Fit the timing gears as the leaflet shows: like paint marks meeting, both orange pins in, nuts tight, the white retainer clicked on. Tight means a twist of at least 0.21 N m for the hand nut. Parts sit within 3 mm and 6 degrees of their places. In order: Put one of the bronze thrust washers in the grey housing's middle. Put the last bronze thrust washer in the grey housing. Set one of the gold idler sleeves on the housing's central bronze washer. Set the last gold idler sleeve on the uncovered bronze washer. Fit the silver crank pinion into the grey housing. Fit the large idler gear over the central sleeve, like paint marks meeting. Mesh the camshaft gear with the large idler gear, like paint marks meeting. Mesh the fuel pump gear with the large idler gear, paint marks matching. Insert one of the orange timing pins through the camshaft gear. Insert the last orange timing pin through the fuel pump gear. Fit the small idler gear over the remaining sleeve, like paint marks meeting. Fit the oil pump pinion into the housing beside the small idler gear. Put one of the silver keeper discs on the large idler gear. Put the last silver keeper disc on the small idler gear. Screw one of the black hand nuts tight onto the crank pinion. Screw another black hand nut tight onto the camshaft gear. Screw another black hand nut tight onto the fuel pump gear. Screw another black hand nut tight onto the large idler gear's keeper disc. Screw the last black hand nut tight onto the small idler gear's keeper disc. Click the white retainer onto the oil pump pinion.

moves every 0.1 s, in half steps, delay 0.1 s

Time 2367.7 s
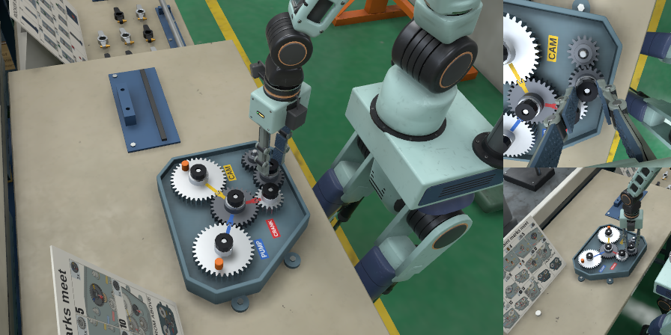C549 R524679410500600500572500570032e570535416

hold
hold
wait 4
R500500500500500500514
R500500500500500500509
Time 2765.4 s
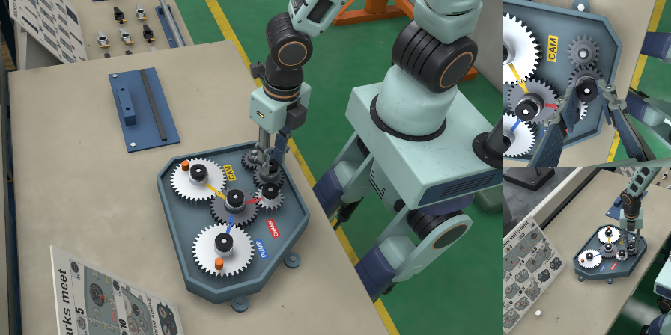C549 R524679410500600500572500570032e570535416

hold
hold
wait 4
R500500500500500500515
R500500500500500500509
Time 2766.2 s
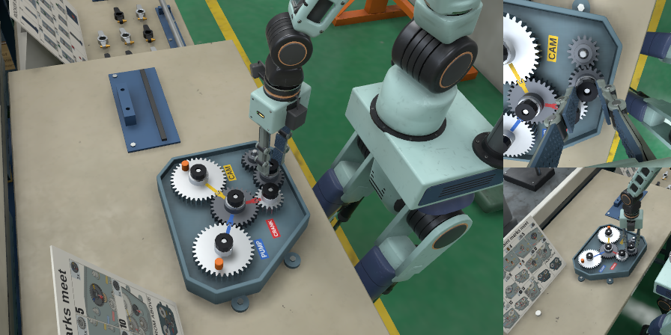C549 R524679410500600500572500570031e570535416

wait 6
R500500500500500500478
hold
hold
hold
hold
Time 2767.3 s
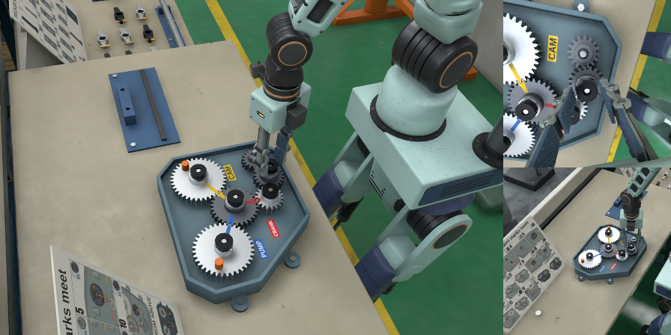C549 R524679410500600500572500570040e570535416

hold
hold
hold
hold
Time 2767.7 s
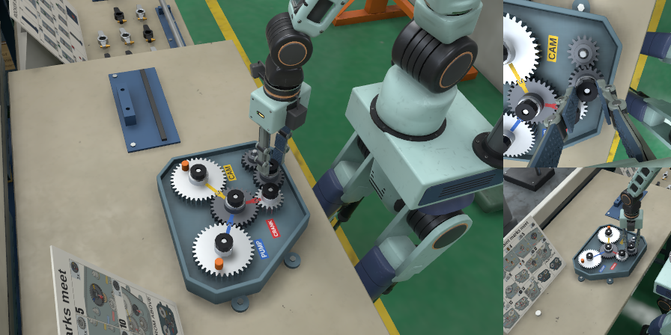C549 R524679410500600500572500570032e570535416

hold
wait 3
R500500500500500500514
R500500500500500500509
hold
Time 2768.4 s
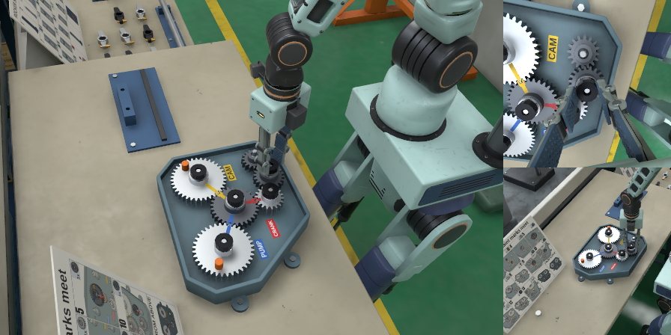C549 R524679410500600500572500570035e570535416

hold
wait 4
R500500500500500500478
hold
hold
